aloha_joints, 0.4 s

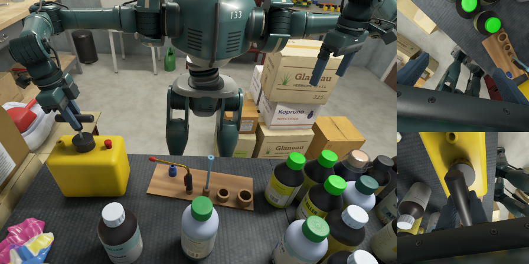R joints 90 83 -86 105 -78 89 -69, 391 -393 297, -1 21 -98, -100 -4 0, 22. L joints 121 73 -90 122 -66 110 -96, 327 307 439, 1 0 -100, 52 -85 0, 110. Torso joints 445. Base. Camera 908 -79 731, -75 5 -66, 1 100 6
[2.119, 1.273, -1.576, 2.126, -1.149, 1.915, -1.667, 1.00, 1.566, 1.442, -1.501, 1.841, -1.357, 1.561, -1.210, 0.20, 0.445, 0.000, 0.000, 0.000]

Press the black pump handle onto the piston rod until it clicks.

[2.119, 1.273, -1.576, 2.126, -1.149, 1.915, -1.667, 1.00, 1.553, 1.442, -1.506, 1.841, -1.364, 1.544, -1.214, 0.00, 0.445, 0.000, 0.000, 0.000]
